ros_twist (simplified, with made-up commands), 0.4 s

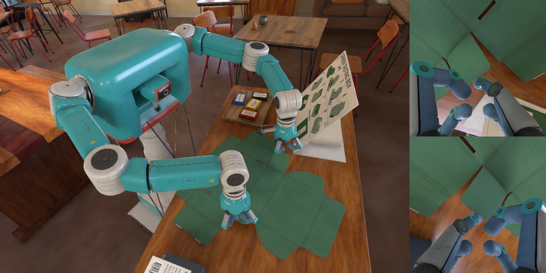R 589 -179 69, 7 0 -100, 100 0 7, 7, tips 0 -1 124, 19 0 91, 0 19 91, -20 0 91. L 587 159 69, 8 1 -100, -100 1 -8, 6, tips 0 0 123, 20 0 91, 0 -19 91, -19 0 91. Base. Camera 768 -484 719, -49 56 -67, 79 60 -8

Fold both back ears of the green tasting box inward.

right_twist: {linear: {x: -0.004, y: -0.093, z: -0.096}, angular: {x: 0.00, y: -0.56, z: -0.01}}
right_gripper: {position: 0.006}
right_thumb: {thumb_x: 0.000, thumb_y: 0.005, thumb_z: -0.004}
right_index: {index_x: 0.000, index_y: 0.000, index_z: 0.000}
right_middle: {middle_x: 0.000, middle_y: 0.000, middle_z: 0.000}
right_ring: {ring_x: 0.000, ring_y: 0.000, ring_z: 0.000}
left_twist: {linear: {x: -0.006, y: 0.092, z: -0.094}, angular: {x: -0.02, y: -0.55, z: 0.00}}
left_gripper: {position: 0.006}
left_thumb: {thumb_x: 0.000, thumb_y: -0.005, thumb_z: -0.001}
left_index: {index_x: 0.000, index_y: 0.000, index_z: 0.000}
left_middle: {middle_x: 0.000, middle_y: 0.000, middle_z: 0.000}
left_ring: {ring_x: 0.000, ring_y: 0.000, ring_z: 0.000}
cmd_vel: {linear: {x: 0.000, y: 0.000}, angular: {z: 0.000}}
